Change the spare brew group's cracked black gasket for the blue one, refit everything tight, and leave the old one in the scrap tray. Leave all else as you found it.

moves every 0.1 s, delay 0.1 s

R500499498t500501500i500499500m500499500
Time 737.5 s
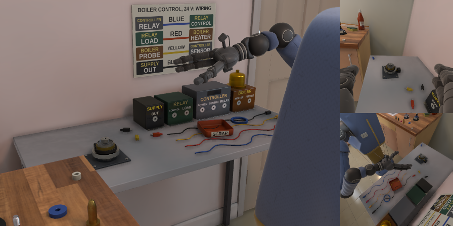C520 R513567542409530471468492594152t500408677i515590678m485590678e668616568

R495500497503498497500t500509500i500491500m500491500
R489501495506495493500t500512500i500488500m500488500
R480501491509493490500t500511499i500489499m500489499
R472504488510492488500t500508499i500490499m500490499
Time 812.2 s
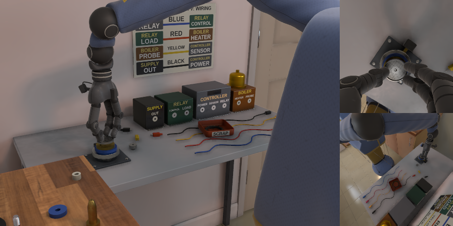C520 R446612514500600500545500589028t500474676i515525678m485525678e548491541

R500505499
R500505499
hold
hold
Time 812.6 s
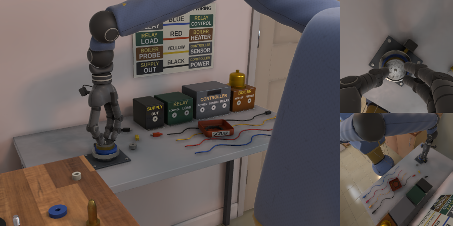C520 R446614514500600500545500589028t500474676i515525678m485525678e547493541

Rt500519493
Rt500513495i500490496m500489496
Rt500502499i500499499m500499499
Rt500495500i500505500m500505500
Rt500493500i500506500m500506500
Rt500492501i500506500m500506500
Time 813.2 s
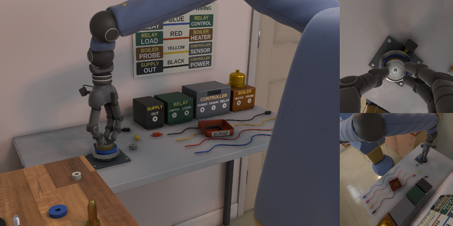C520 R446615514500600500545500589031t500473676i515526678m485527678e547493542

Rt500494501i500503500m500503500
Rt500496501
hold
hold
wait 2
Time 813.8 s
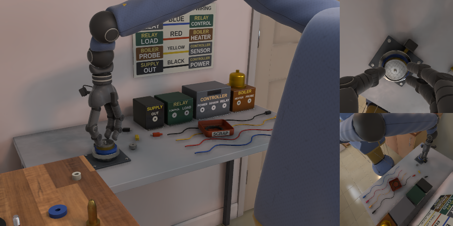C520 R446615514500600500545500589042t500466677i515531678m485531678e547493542

R501497500t500501500
R504489502
R509482506501497500500t500502500
R519484516501491500500
R529491526500485500500
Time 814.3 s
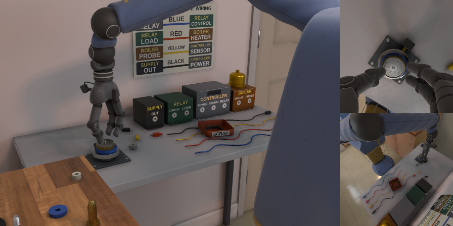C520 R447611515500600500543500590042t500467677i515531678m485531678e549490542

R535498533499482500500
R535503532500482500500
R528513524500483500500
R519521516500486499500
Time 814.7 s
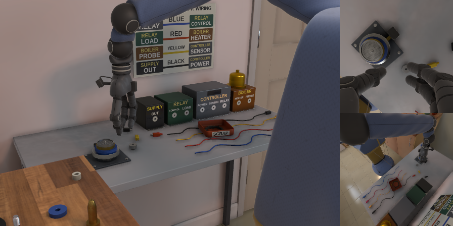C520 R460610528499600500521500598041t500468677i515531678m485531678e562485550

R509522507500491499500
R503515502
R501507499
R500502499
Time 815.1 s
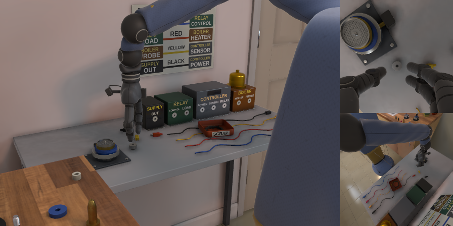C520 R466618532500600500507500600041t500468677i515531678m485531678e565488554

hold
hold
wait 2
R500499499500499500500
R499499498
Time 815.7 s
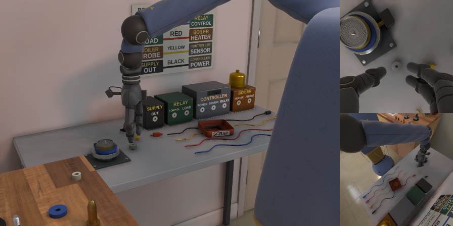C520 R466619532500600500507500600041t500468677i515531678m485531678e565488554

hold
hold
hold
R500507499t500501500
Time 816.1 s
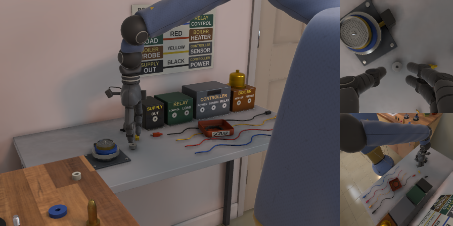C520 R465619532500600500506500600041t500468677i515531678m485531678e565488554

R500515499t500505498i500497499m500496499
R500519498t500502500i500498500m500498500
R500516498t500506498i500496499m500495499
R500512498t500499501i500500501m500500501
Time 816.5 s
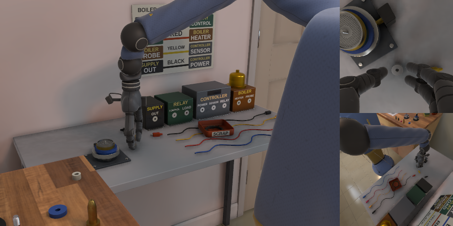C520 R465625532500600500506500600036t500471676i515529677m485529678e564491555

R500508499
hold
R500500499
hold
